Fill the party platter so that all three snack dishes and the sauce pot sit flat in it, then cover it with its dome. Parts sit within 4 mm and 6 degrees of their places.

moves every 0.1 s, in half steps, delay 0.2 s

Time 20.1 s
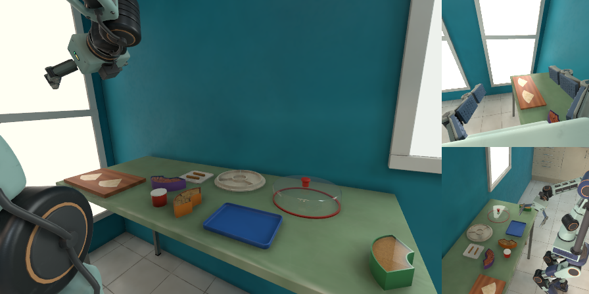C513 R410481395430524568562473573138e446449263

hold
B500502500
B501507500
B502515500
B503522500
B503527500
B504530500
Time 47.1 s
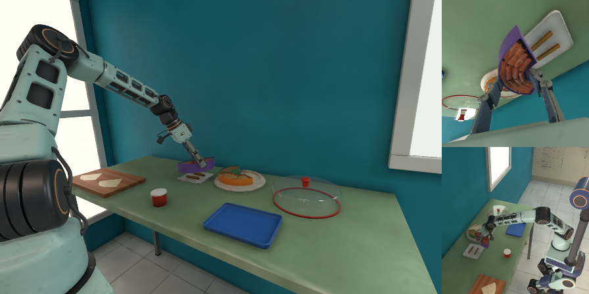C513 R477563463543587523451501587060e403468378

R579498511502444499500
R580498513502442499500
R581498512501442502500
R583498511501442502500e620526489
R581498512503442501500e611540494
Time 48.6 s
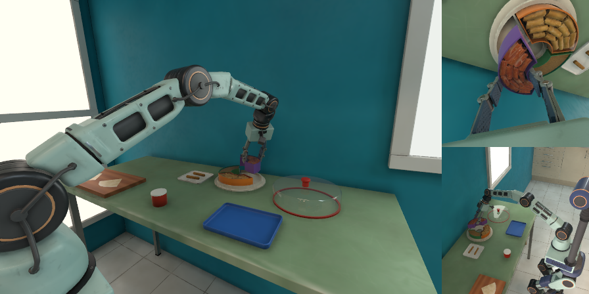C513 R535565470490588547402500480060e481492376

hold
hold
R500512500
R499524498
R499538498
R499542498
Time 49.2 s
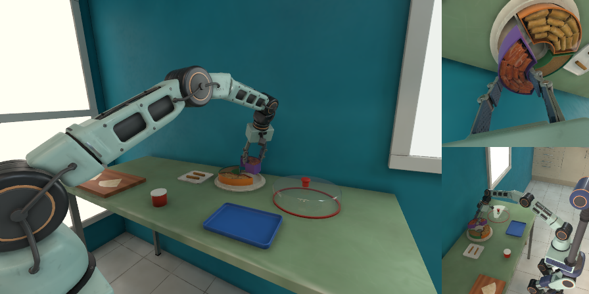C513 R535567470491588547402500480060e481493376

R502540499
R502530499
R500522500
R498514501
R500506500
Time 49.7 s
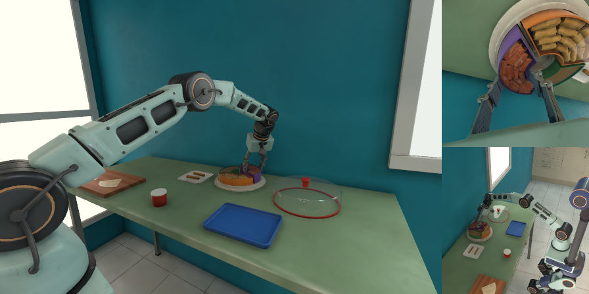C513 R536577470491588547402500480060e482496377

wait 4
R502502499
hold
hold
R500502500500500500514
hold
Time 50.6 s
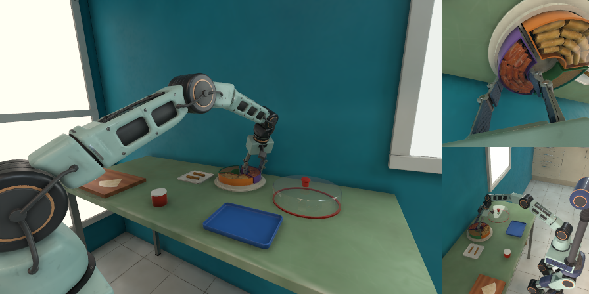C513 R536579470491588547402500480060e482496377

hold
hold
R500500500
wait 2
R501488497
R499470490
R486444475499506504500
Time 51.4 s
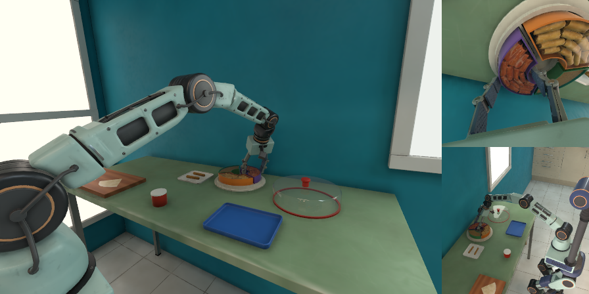C513 R536579470491588547402500480074e482496377

R469428462497514511500
R450436455496526520500
R439460454493538530500
R435480460489544533500
R436488464490546535503e457452484
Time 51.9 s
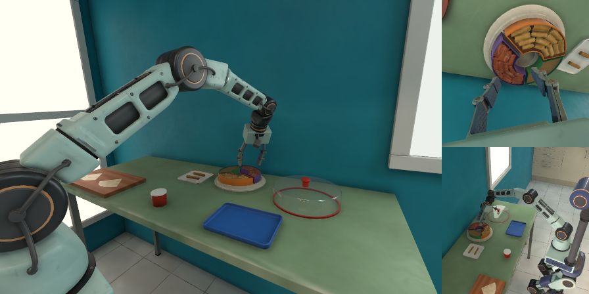C513 R529565463489587547401492491074e477481370

R437494467490546535500e460460487
R435498468488546535500
R435500468486544534500
R437502467486544534500
R437500467486544534500
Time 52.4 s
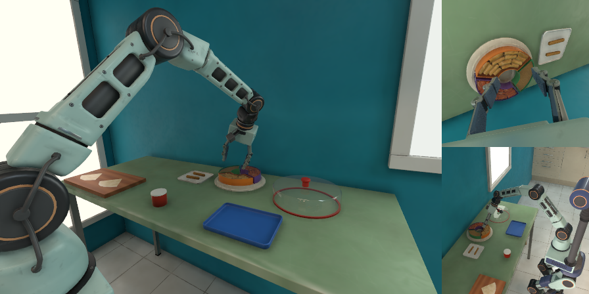C513 R512562453482587547414463535077e466468364

R437500467485544532500
R437500467483544533500
R435500468483544533503
R437500466483544533500
R435500466481544533500
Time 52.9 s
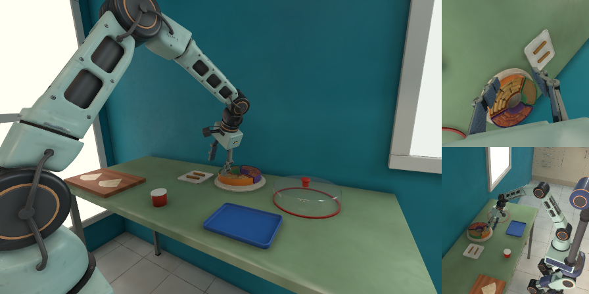C513 R495562444475586545451449570077e457460359

R439500467481542533500
R438500469481542531500
R437498467479542532500
R435498468477544533500
R437500467477544533500
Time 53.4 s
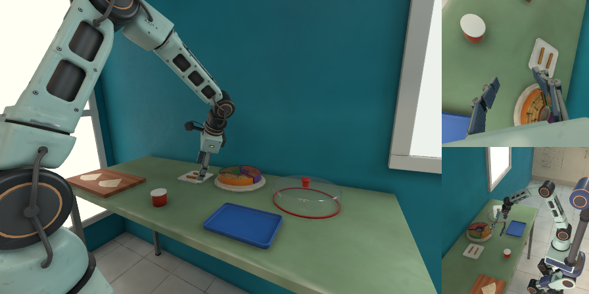C513 R478562435468584543500454589080e449454353

R437500467476542531500
R437500467476542531500
R433502467476540529500
R426508465477534526500
R426514467481528521500
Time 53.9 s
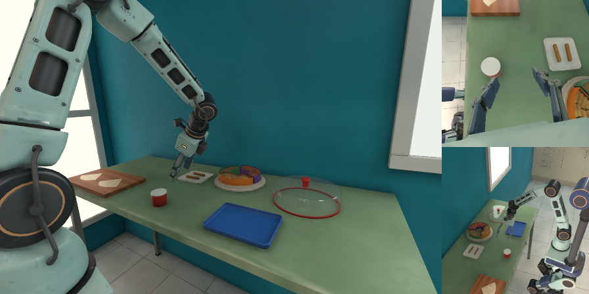C513 R460562426461582541548480586080e442449347

R445520478489516512500
R472520492495506506500
R489514499
R496508501
hold
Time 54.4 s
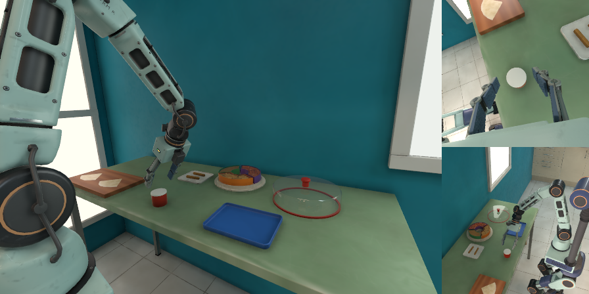C513 R444566420457581539567500574080e437447343

R501502502
hold
hold
R496512501
R493524504
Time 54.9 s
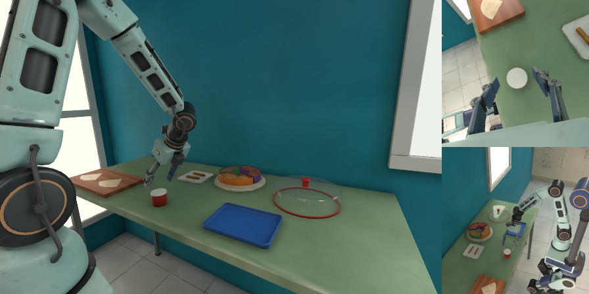C513 R444567420456581539567500575080e438448344

R492532507
R492530507501500497493
R494524506
R495516504
R499508503
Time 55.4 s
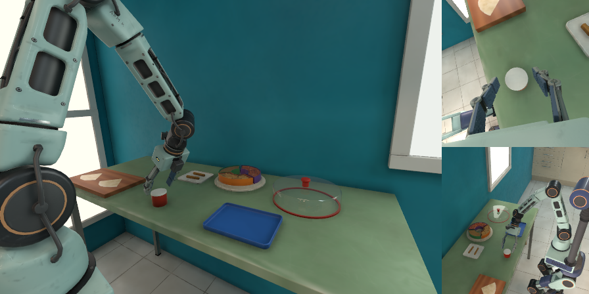C513 R442573421456581539567500575078e439449348

hold
R500500500
R500500500500500500478
hold
hold
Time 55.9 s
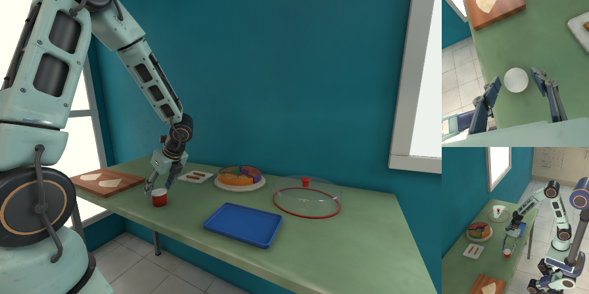C513 R441575422457581539567499575073e440450350

hold
hold
hold
hold
R500500500500500500496
hold
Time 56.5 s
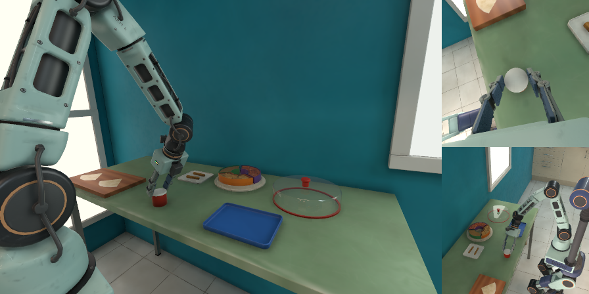C513 R442575422457581539567499575054e440450350

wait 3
R500488500
R504472501
R518444509
R534424521500506500500
R559430534500516500500
R580452546500526500500
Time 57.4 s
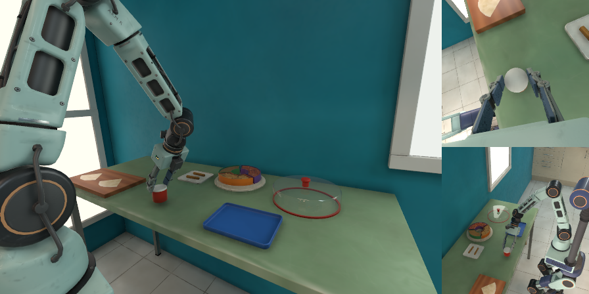C513 R443569423457581539567499575054e438448346

R593476556500534500500
R594490558502536499500
R596496558502538499500
R600498558502540499500
R598500557502538499500e515520541
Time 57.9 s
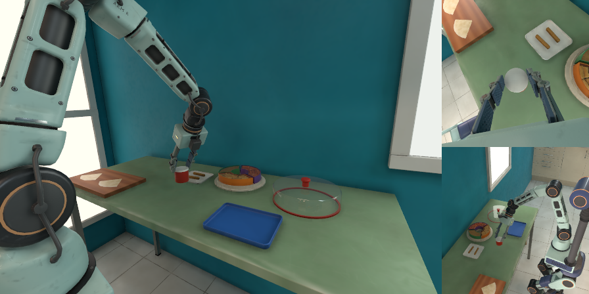C513 R464558435468582548582500557054e440449347

R598500557501538497500
R596500558501538497500
R597500555502538499500
R598500557502538499500
R598500557501538497500
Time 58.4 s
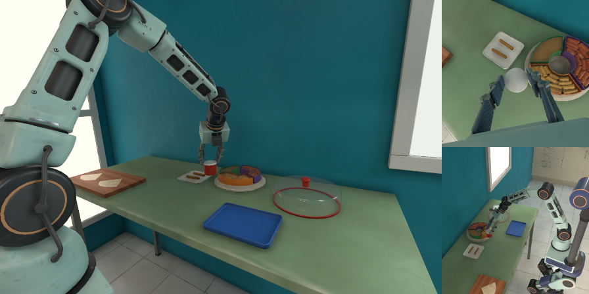C513 R491557450486582556597499524054e446455359

R590502553501532497500
R580504546501522497500
R556508531502512499500
R531510518
R511510507
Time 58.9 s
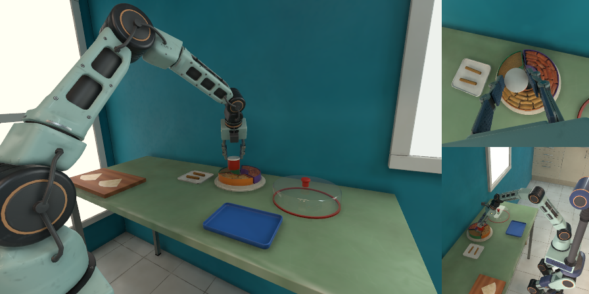C513 R515558464504582558600499495054e452466372

R501508502499500498500
R500506500
hold
hold
hold
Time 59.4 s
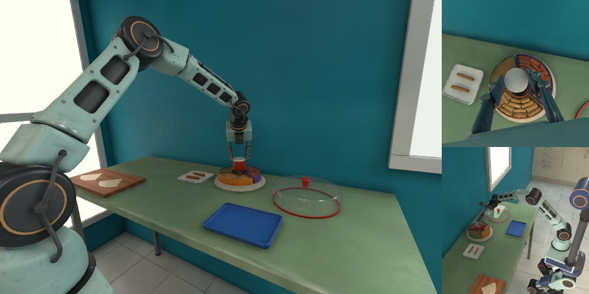C513 R519560467505581558600498493054e454469374

hold
hold
R497498499
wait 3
R500510500
R501524497501500502500
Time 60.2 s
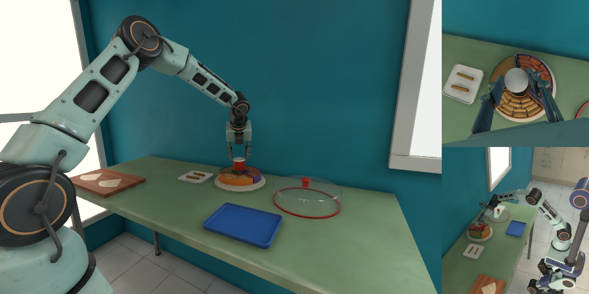C513 R519560466505581558600498493054e454469374

R501538497
R501542497
R500538500
R500530500
R500522500
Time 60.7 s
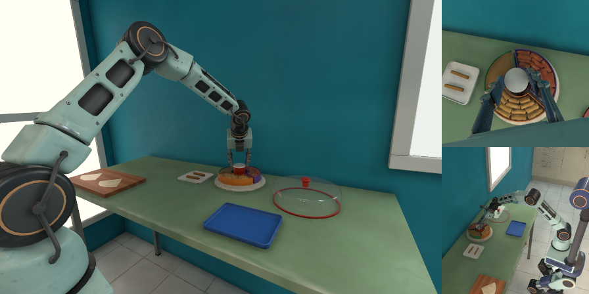C513 R519569466504581558600499493054e456471375

R500514500
R499506498
hold
hold
R500500500
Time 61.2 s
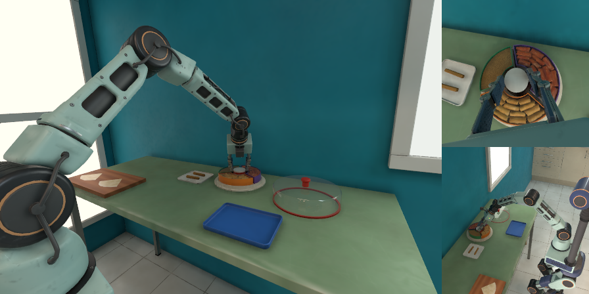C513 R519573466505581558600499493054e458473376

R500500500500500500511
hold
hold
hold
hold
hold
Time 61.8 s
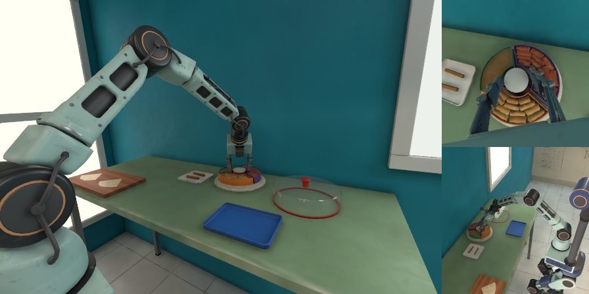C513 R519573466505581558600499493065e458473376

R501490496
R501478491
R511460474500504500500
R526448456500510500500
R543450438498524501500
R559462427496536501500
R565476427498542501500
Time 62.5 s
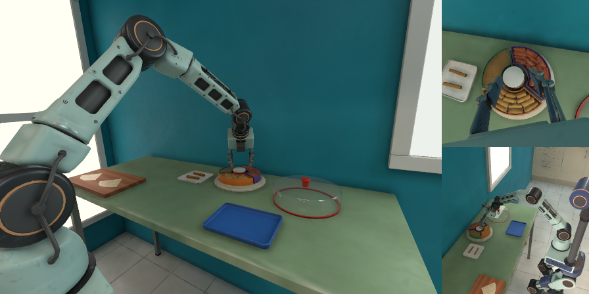C513 R522565461507581558599499490065e456468372

R571484425499544498497
R571490425499544498500
R571492425499544498500
R571494425501544497500
R571492427503544497500
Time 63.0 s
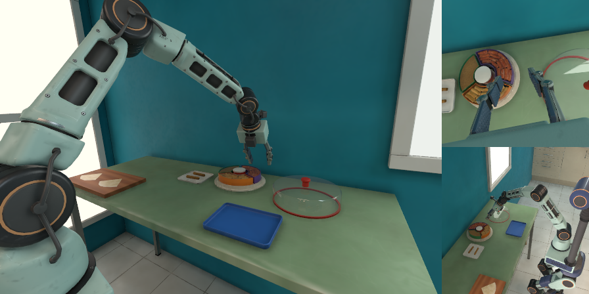C513 R539558440528581551589499453062e452462366

R573492425503544497500e493504511
R569494428503540495500e496508514
R563498434503532495500e505508509
R556504445503524497500
R539508465
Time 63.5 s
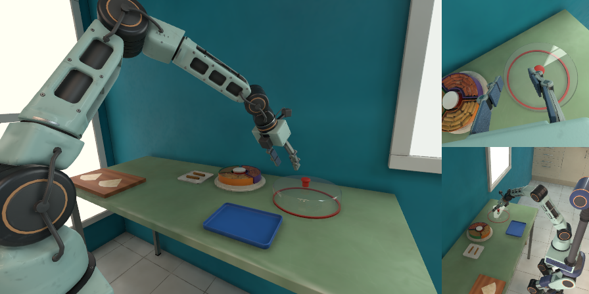C513 R558556420548579538563499422062e451462367

R519510486499504498500
R507508496
hold
hold
hold
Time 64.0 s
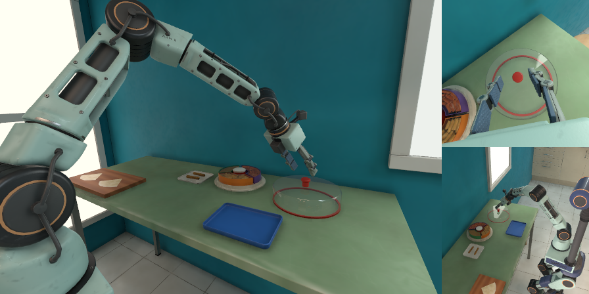C513 R567558412553578534554499416062e454464368

R503514501
R507530502503500501500
R510542505
R512540505500500500484
R508532506
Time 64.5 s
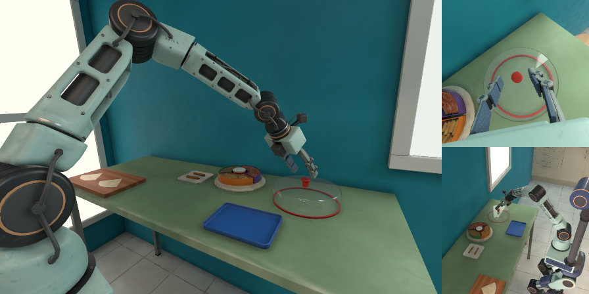C513 R568561412553578534554500416062e456465368

R506520505
R503510503
hold
hold
R500500500500500500474
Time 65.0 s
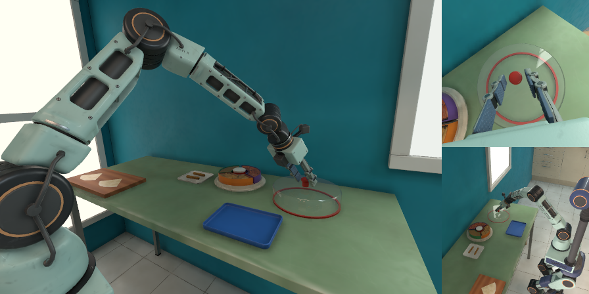C513 R570569413553578534554500416046e461468369

R500500500
hold
hold
hold
hold
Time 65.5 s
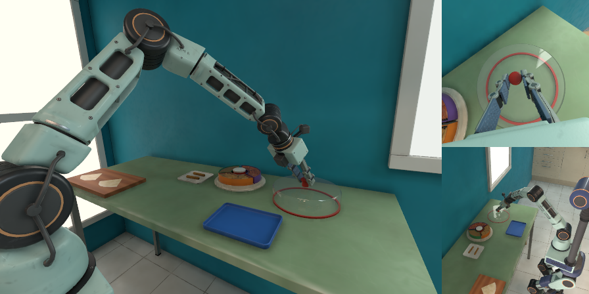C513 R570569413553578534554500416029e461468369

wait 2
R500488500
R499472503
R490444514500498500500
R475426527500496500500
R456428546500492500500
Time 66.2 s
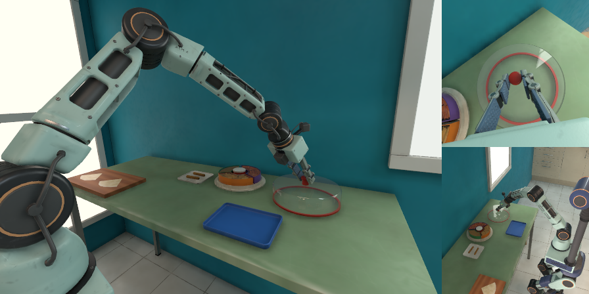C513 R570566413553578534554500416028e460467369

R438446562500486500500
R429470573500482500500
R424484577500480500500
R424492577500478500500
R424494577500478500500
